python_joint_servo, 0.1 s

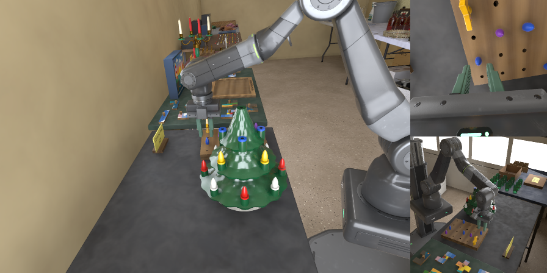R joints -7 42 69 0 69 80, 634 5 73, 0 0 -100, -96 -29 0, 28. Torso joints 301. Base. Camera 300 649 478, 40 -77 -50, -90 -42 -9
arm.servo_j([-0.121, 0.735, 1.205, 0.002, 1.202, 1.401])
arm.gripper.move(0.028)
torso.move(0.301)
base.move(0.000, 0.000, 0.000)

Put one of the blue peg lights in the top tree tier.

arm.servo_j([-0.121, 0.741, 1.210, 0.003, 1.191, 1.402])
